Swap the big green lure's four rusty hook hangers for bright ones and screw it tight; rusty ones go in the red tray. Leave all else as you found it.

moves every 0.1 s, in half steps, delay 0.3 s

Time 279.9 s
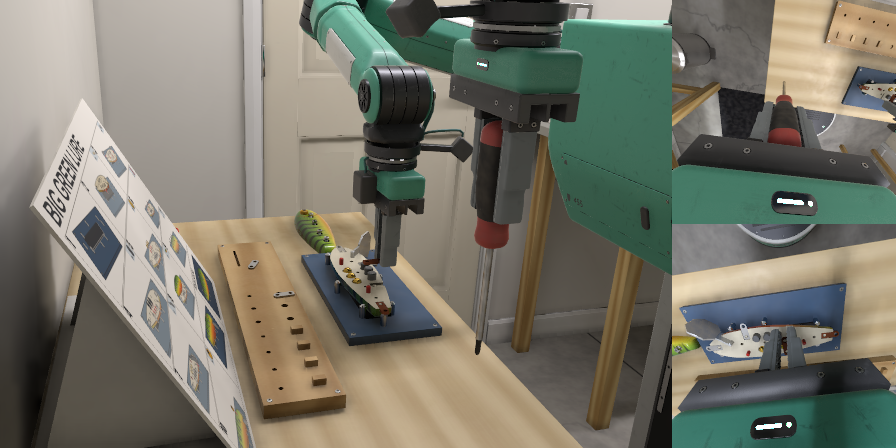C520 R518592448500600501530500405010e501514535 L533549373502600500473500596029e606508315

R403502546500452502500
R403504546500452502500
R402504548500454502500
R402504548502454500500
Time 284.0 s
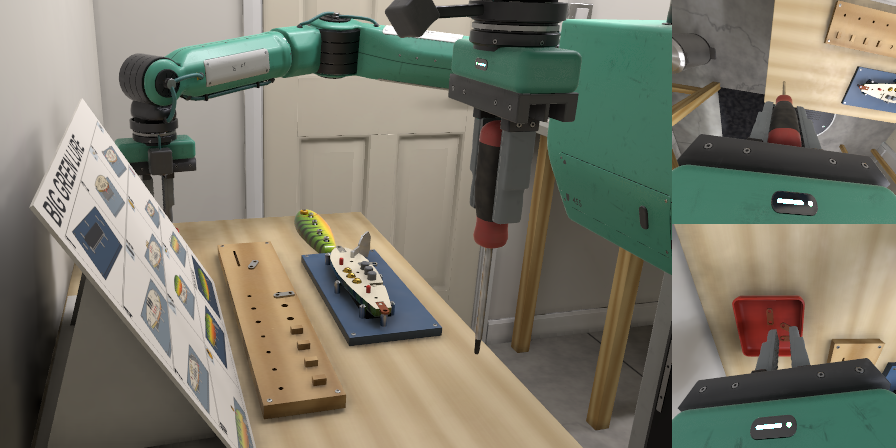C520 R435595489500600501588499548016e502530554 L533549373502600500473500596029e607508315

R582496429500432500500
R578494425500432500500
R576494422500434498500
R574496420500434498500
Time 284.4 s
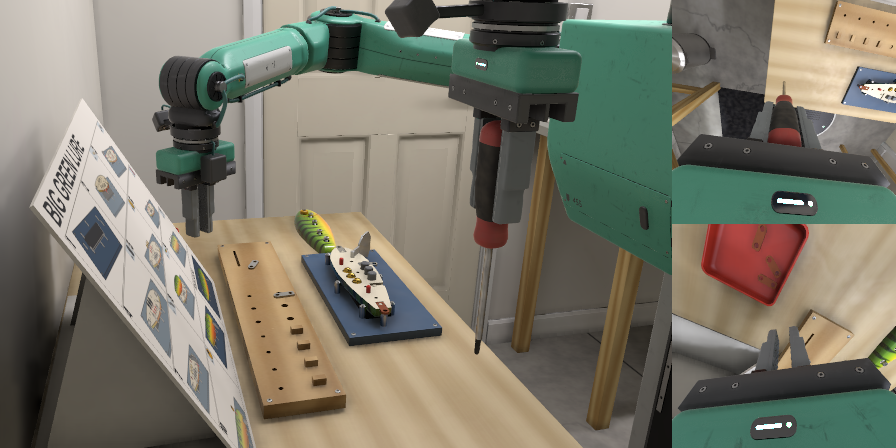C520 R454595475501600501554499584016e502528553 L533549373502600500473500596029e607508315

R571496418500434500500e491500443
R570498420500434500500
R564500426500438500500
R542516452500460498500
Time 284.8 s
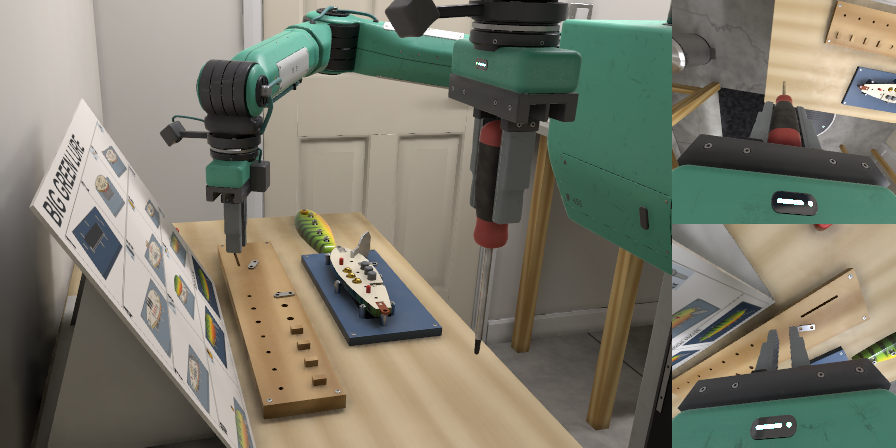C520 R469593458501600501506499600016e500528545 L533549373502600500473501596029e607508315

R516528481
R504522496500498500500
hold
hold
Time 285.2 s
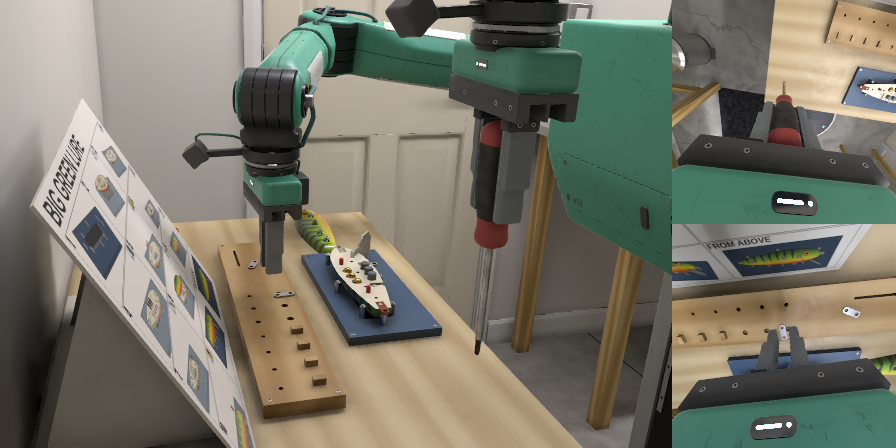C520 R481594443501600501464499593016e499528533 L533549373502600500473500596029e606508315

hold
R504516500
R502532500
R502532500
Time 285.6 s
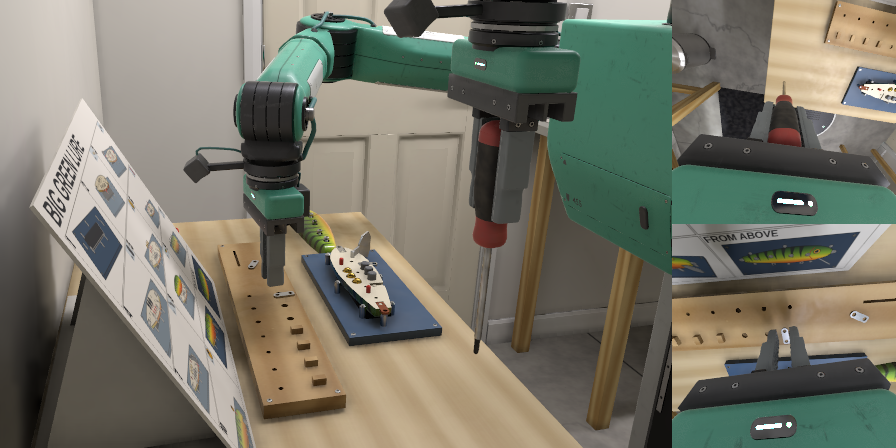C520 R482597443501600501463499593016e498530532 L533549373502600500473501596029e606508315

R502518500
R504506500
hold
hold
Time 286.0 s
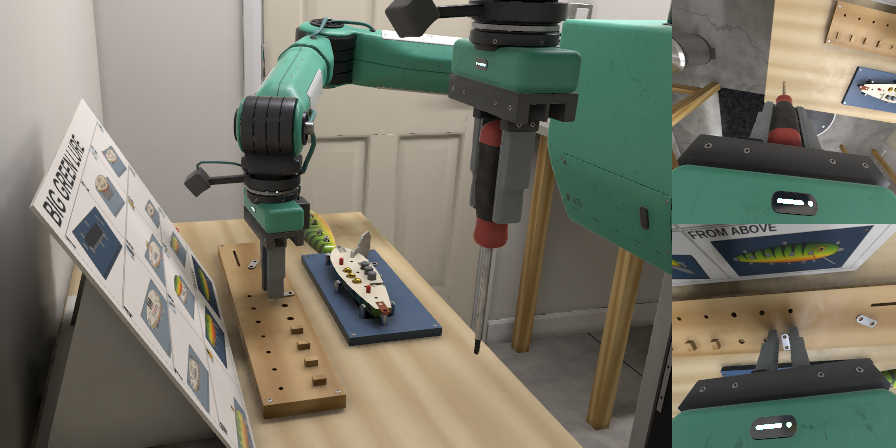C520 R482602443501600501463499593016e498532532 L533549373502600500473501596029e606508315

R502500498
R502500498498500500494
hold
hold
R504500500500500500497
